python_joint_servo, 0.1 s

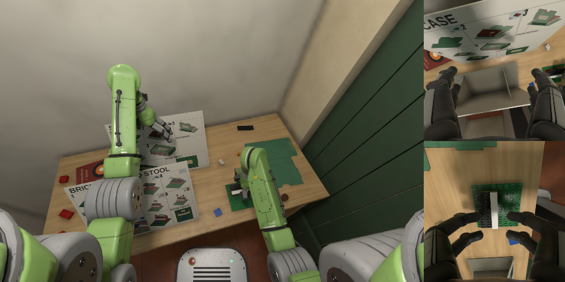R joints -10 -26 46 81 136 125 -45, 398 -138 85, 0 0 -100, -98 -19 0, 40, tips 18 -28 131, 18 28 130, -18 28 131, -18 -28 131. L joints 5 -8 88 35 67 -156 152, 518 235 303, 0 0 -100, -1 -100 0, 126, tips 18 74 147, 18 -74 147, -18 -74 147, -18 74 147. Torso joints 826. Base. Head 0 55. Camera 103 0 863, 57 0 -82, 0 -100 0
right.servo_j([-0.182, -0.457, 0.795, 1.417, 2.379, 2.183, -0.777])
right.gripper.move(0.040)
right.move_thumb(0.018, -0.028, 0.131)
right.move_index(0.018, 0.028, 0.130)
right.move_middle(-0.018, 0.028, 0.131)
right.move_ring(-0.018, -0.028, 0.131)
left.servo_j([0.085, -0.136, 1.542, 0.614, 1.176, -2.729, 2.654])
left.gripper.move(0.126)
left.move_thumb(0.018, 0.074, 0.147)
left.move_index(0.018, -0.074, 0.147)
left.move_middle(-0.018, -0.074, 0.147)
left.move_ring(-0.018, 0.074, 0.147)
torso.move(0.826)
base.move(0.000, 0.000, 0.000)
head.move(0.000, 0.961)

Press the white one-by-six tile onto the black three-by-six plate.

right.servo_j([-0.183, -0.451, 0.790, 1.412, 2.381, 2.178, -0.775])
right.gripper.move(0.039)
right.move_thumb(0.018, -0.025, 0.131)
right.move_index(0.018, 0.026, 0.130)
right.move_middle(-0.018, 0.026, 0.131)
right.move_ring(-0.018, -0.026, 0.131)
left.servo_j([0.085, -0.137, 1.542, 0.615, 1.176, -2.729, 2.654])
head.move(0.002, 0.960)
